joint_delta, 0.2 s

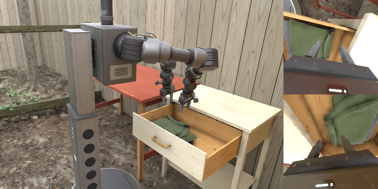R joints 83 19 -118 88 -42 -8 56, 550 -100 807, 14 26 -96, -97 -18 -19, 62. L joints 86 -2 -123 84 -61 -12 98, 522 52 807, 18 8 -98, 96 18 19, 62. Torso joints 776. Base. Camera -385 -1113 1422, 47 80 -36, 87 -50 3

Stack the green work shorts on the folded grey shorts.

R443472498410559510441500 L452482474412537488447500 B500500500
